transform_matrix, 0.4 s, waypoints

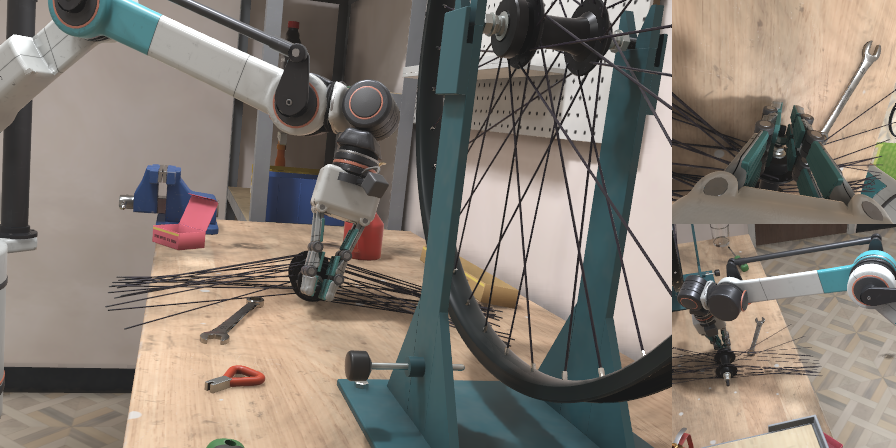R 787 130 44, -4 -31 -95, -75 -62 23, 14. Camera 1303 -672 275, -52 84 -15, 84 54 10
matrix: 0.664 -0.747 -0.036 0.787 -0.719 -0.624 -0.306 0.130 0.206 0.229 -0.951 0.044; gripper: 0.014

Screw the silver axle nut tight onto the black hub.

matrix: 0.713 -0.646 -0.272 0.790 -0.678 -0.536 -0.503 0.133 0.179 0.543 -0.820 0.042; gripper: 0.000
